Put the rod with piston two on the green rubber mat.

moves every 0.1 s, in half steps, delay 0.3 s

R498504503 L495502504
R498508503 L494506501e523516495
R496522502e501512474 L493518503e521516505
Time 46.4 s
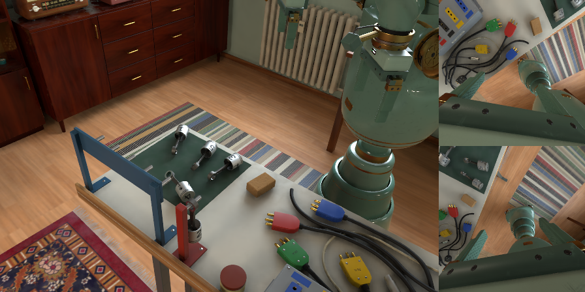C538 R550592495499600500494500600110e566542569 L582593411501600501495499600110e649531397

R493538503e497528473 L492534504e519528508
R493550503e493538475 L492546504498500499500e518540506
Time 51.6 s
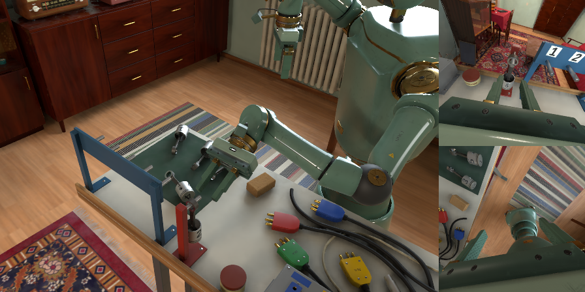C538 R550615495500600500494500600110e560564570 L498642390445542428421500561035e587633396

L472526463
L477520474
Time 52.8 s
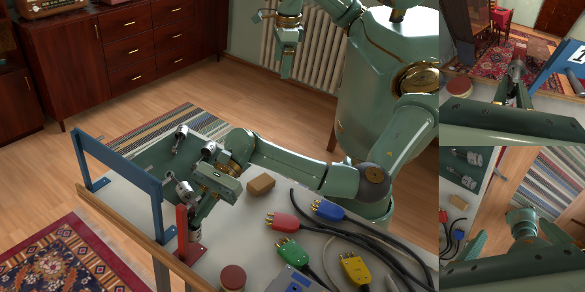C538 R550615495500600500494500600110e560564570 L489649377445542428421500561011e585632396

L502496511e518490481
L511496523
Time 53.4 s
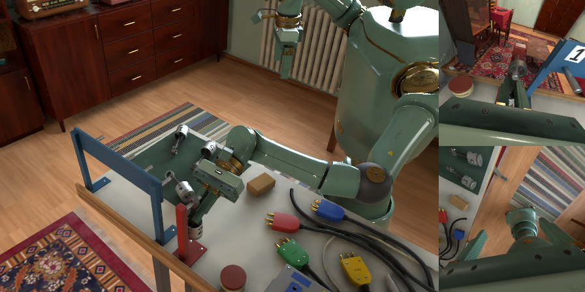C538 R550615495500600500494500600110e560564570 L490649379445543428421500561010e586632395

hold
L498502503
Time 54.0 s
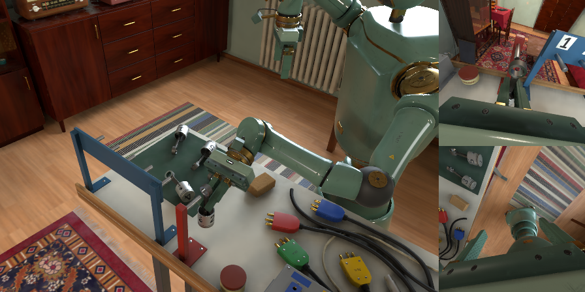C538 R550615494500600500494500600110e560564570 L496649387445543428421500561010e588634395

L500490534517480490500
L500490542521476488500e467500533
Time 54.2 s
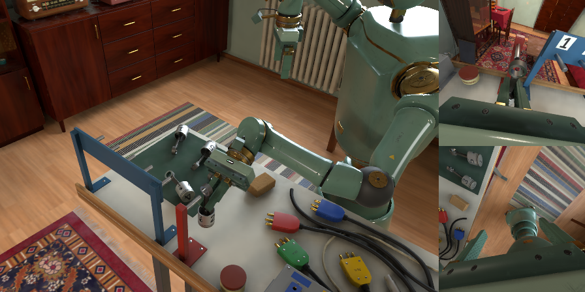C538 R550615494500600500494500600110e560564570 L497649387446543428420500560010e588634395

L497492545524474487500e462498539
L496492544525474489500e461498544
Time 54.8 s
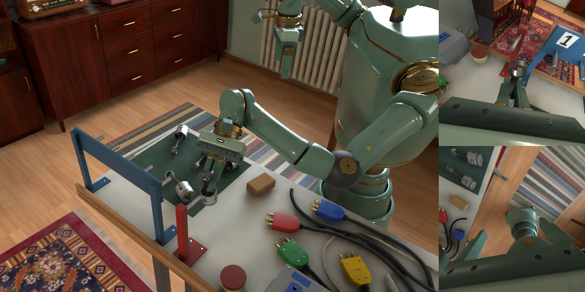C538 R550615494500600500494500600110e560564570 L497645397467564430409499541010e574635410

L484500543526476499500
L481502543526476499500
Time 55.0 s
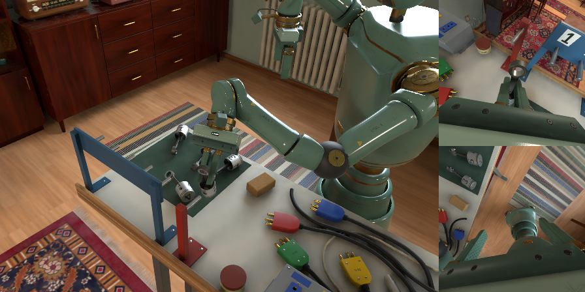C538 R550615495500600500494500600110e560564570 L496644403478573435404498530010e569634417

L479504544526476501500
L474504543525476503500
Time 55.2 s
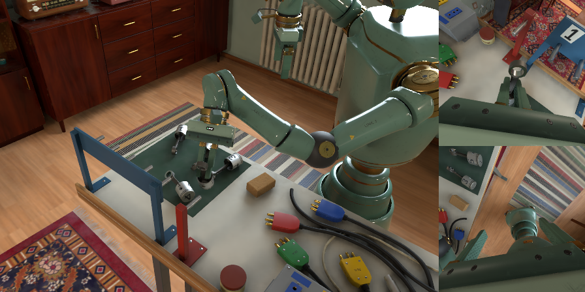C538 R550615495500600500494500600110e560564570 L495644407486579441402497520010e565632424

L474506540525476503500
L474506540525474506500
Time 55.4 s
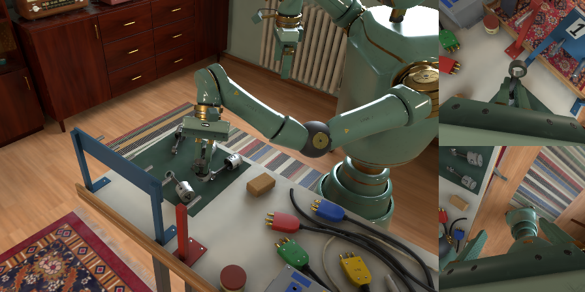C538 R550615494500600500494500600110e560564570 L493644412491585448401496510010e561629430

L471508541526474509500
L466508540525476510500
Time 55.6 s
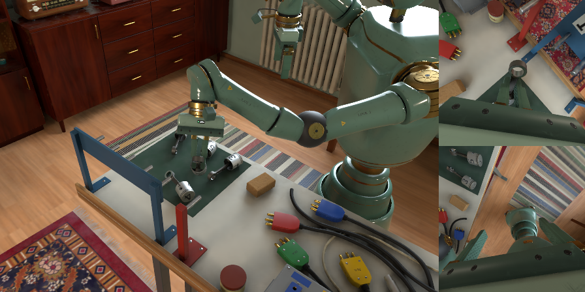C538 R550615495500600500494500600110e560564570 L491644416495589455400494500010e559625435

L466508537525476510500
L466510537523476512500
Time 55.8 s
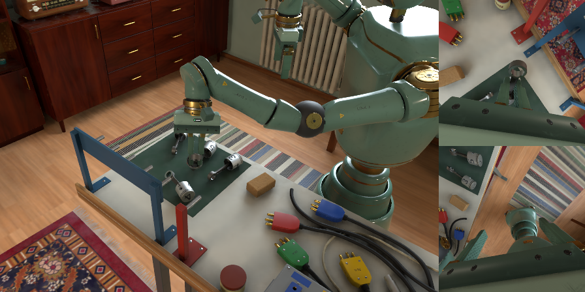C538 R550615495500600500494500600110e560564570 L489645420497593464401493489010e557619438

L464510536522476514500
L464512536523474516500
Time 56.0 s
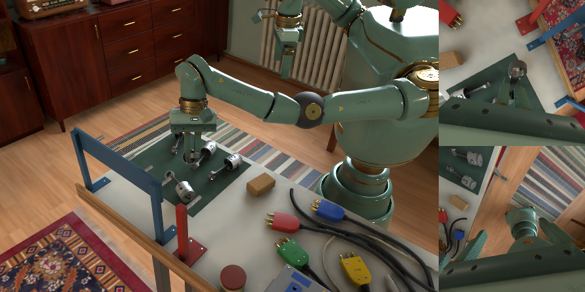C538 R550615495500600500494500600110e560564570 L486645424497596472403491479010e556614440

L463512535523474516500
L465514532521476515500
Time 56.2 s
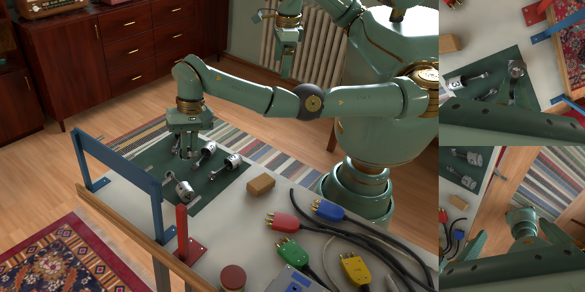C538 R550615495500600500494500600110e560564570 L484646428495598480406489469010e555610442

L465512532520474517500
L466514530517474517500
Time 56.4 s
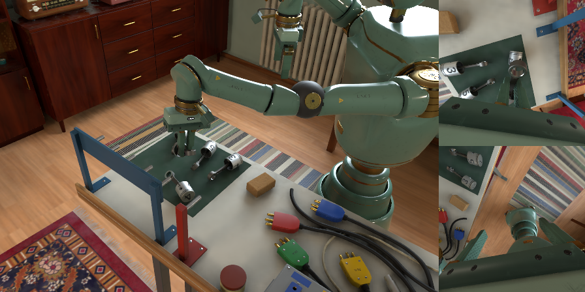C538 R550615495500600500494500600110e560564570 L481647432490599488410486459010e555608443

L466514530517476517500e507554487
L468514531519476518500e506562512
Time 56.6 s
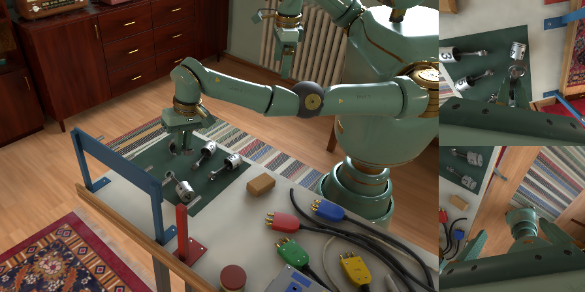C538 R550615494500600500494500600110e560564570 L479648435487599494414485452010e555609443

L472518529517472517500e507566527
L474520526514472518500e510566534
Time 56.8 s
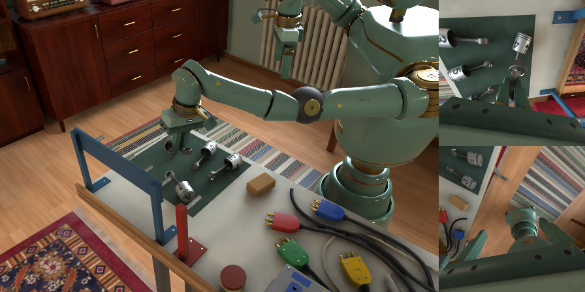C538 R550615495500600500494500600110e560564570 L476649438481598499420484442010e555612443

L473524527514474518500e512562535
L471526531513474519500e513556537
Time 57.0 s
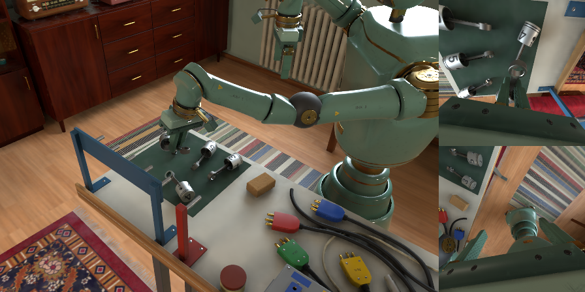C538 R550615494500600500494500600110e560564570 L474650441474596504427483434010e556617445

L472528532510476517500e514550532
L475528529507482515500e514540525
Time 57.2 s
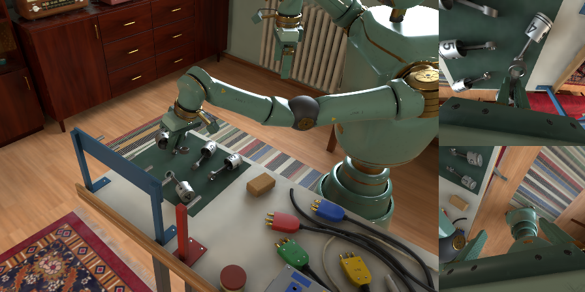C538 R550615495500600500494500600110e560564570 L471653444465594507438483424010e556623450

L479524522503490510500e510528514
L486516517
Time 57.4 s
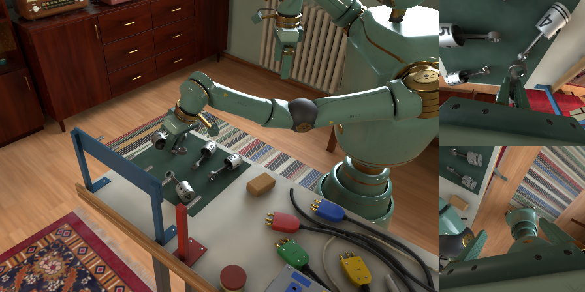C538 R550615494500600500494500600110e560564570 L468655447458591508447483417010e557628454

L490510510502500501500
L494504505
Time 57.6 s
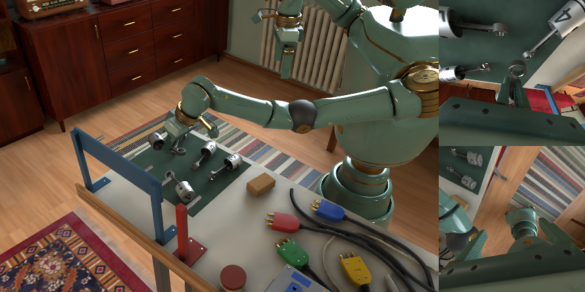C538 R550615495500600500494500600110e560564570 L466658450454588508453483413010e558631457

hold
hold
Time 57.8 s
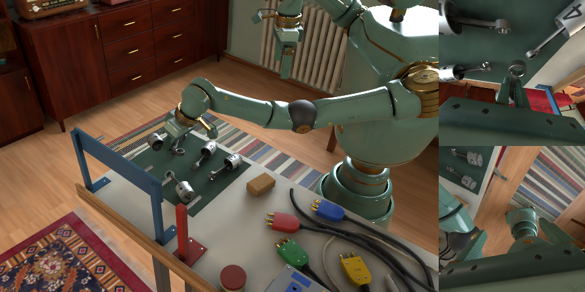C538 R550615495500600500494500600110e560564570 L465659451453588508454483413010e559631458

hold
hold
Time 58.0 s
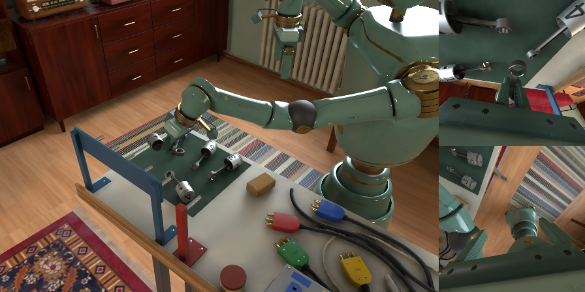C538 R550615495500600500494500600110e560564570 L465659451453588508454483413010e559632458

L492502504
hold
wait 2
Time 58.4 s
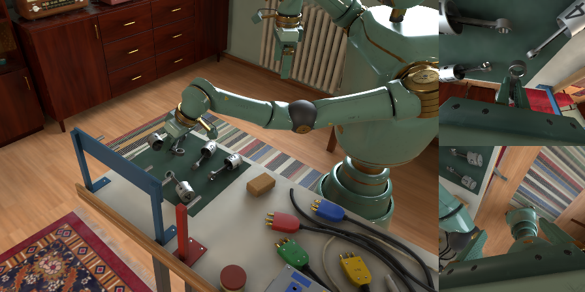C538 R550615495500600500494500600110e560564570 L465659451453588508454483413010e559632458

L492528504
L491554506
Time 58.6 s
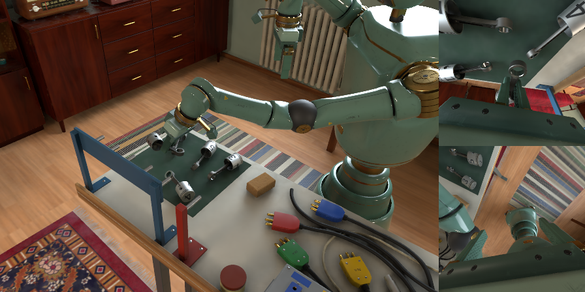C538 R550615495500600500494500600110e560564570 L465659451453588508454483413010e559631458

L491560506
L492548504
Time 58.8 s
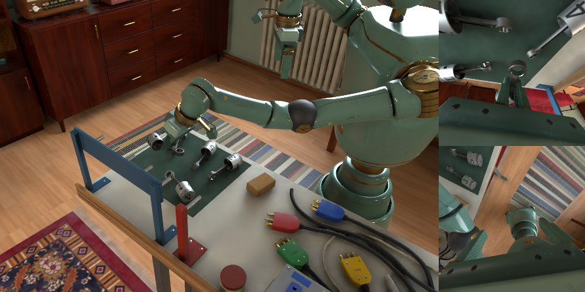C538 R550615495500600500494500600110e560564570 L465660451453588508454483413010e559631458

L495534504
L493520503
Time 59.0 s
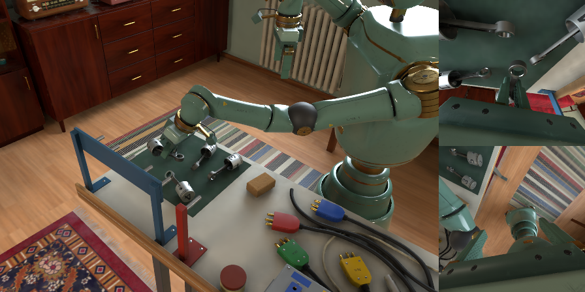C538 R550615495500600500494500600110e560564570 L465667451453588508454483413010e559633458

L493512503
hold
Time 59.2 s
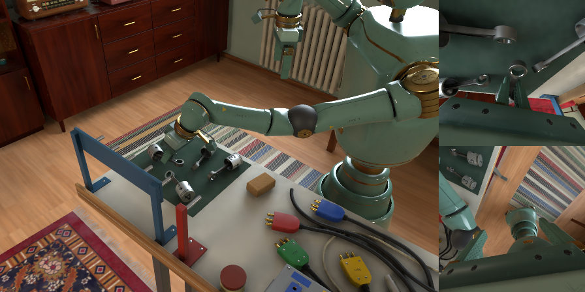C538 R550615495500600500494500600110e560564570 L465671452453588508454483413010e560635457

hold
L495504504498500499518
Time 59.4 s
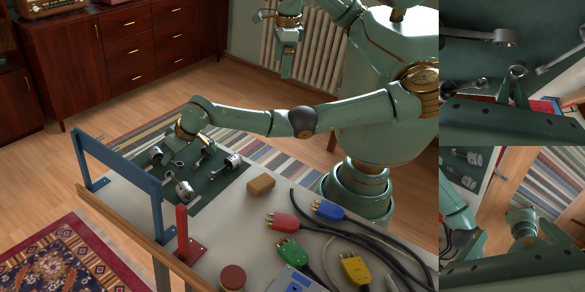C538 R550615495500600500494500600110e560564570 L464672452453588508454483413010e560635457

hold
hold
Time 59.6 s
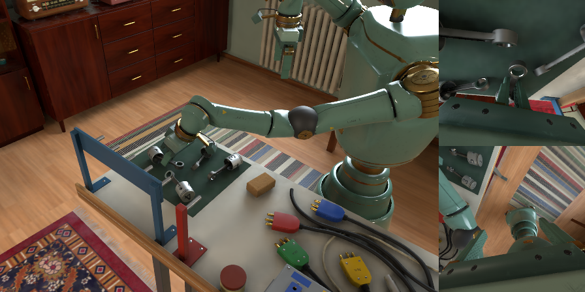C538 R550615495500600500494500600110e560564570 L464673452452588508454483413010e560636457

hold
L493492503
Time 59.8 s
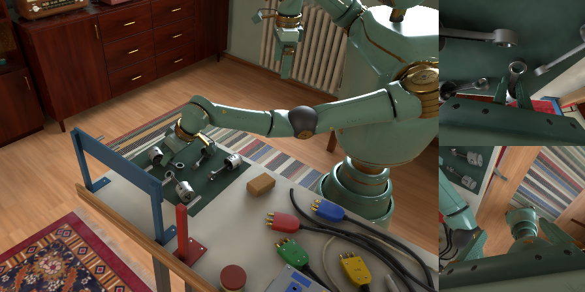C538 R550615495500600500494500600110e560564570 L465673452453588508454483413029e560636457

L493468503
L493438503
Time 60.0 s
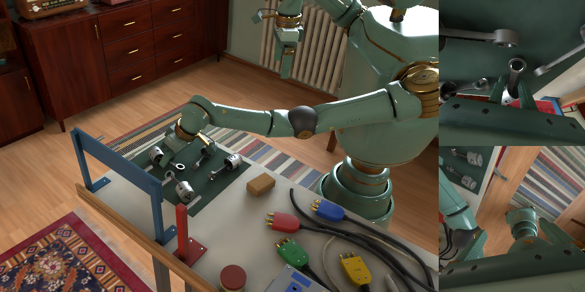C538 R550615495500600500494500600110e560564570 L465673452453588508454483413028e560636457

L494412501
L499404502
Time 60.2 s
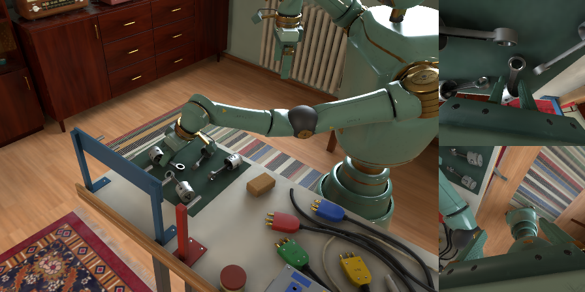C538 R550615494500600500494500600110e560564570 L465671452453588508454483413028e560635457

L503404502e491460523
L502428504e494468523
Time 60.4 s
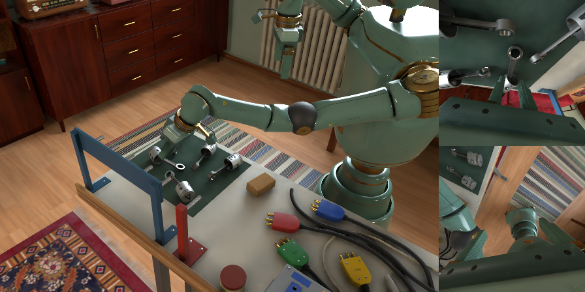C538 R550615495500600500494500600110e560564570 L465662452453588508454483413028e559633458

L499468504e499488509
hold
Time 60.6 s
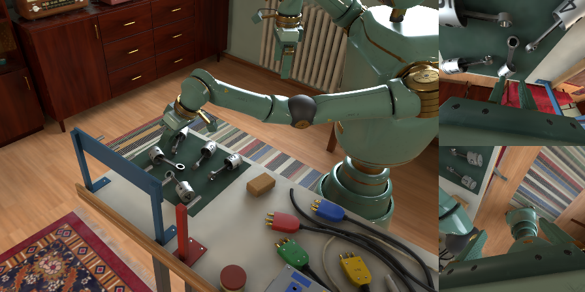C538 R550615494500600500494500600110e560564570 L465651452452588508454483413028e558628459

hold
hold
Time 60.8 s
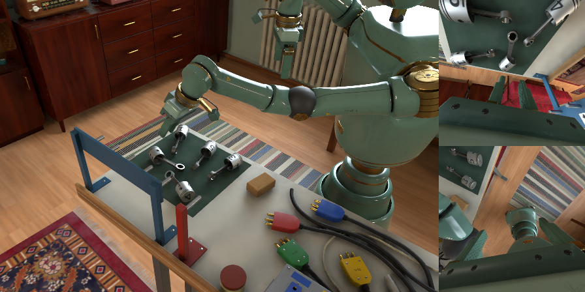C538 R550615495500600500494500600110e560564570 L466644452452588508454483413028e557623463

hold
hold
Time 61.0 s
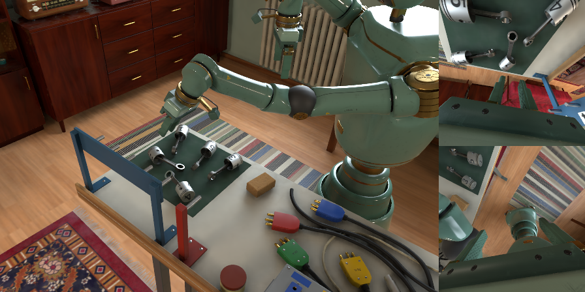C538 R550615494500600500494500600110e560564570 L466644452453588508454483413028e557623463

hold
hold
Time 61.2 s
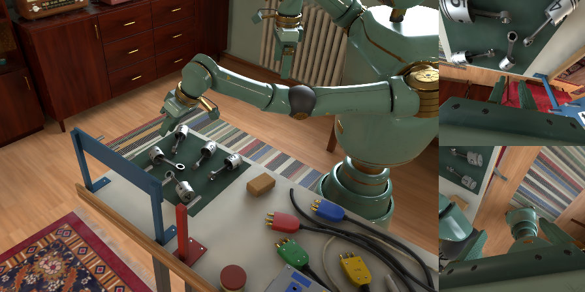C538 R550615495500600500494500600110e560564570 L466644452453588508454483413028e557623463

hold
hold
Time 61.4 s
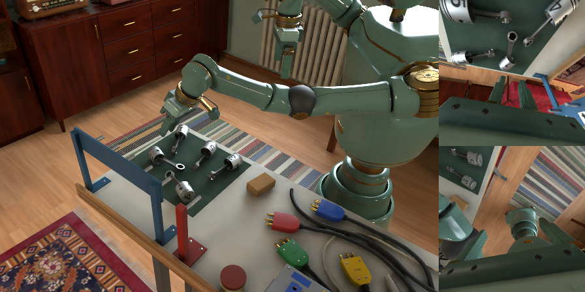C538 R550615495500600500494500600110e560564570 L466644452453588508454483413028e557623463

hold
hold
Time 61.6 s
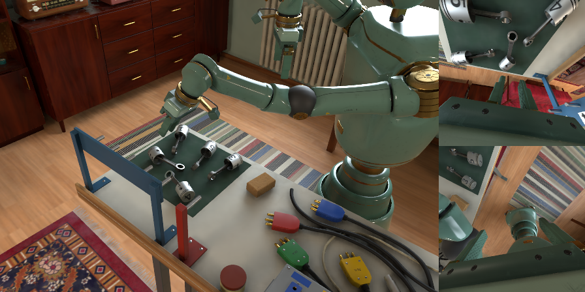C538 R550615495500600500494500600110e560564570 L466644452453588508454483413028e557623463

hold
hold
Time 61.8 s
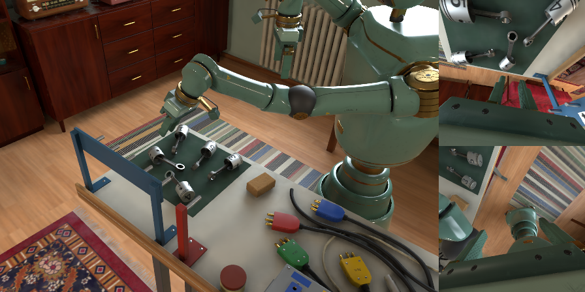C538 R550615495500600500494500600110e560564570 L466644452453588508454483413028e557623463

done
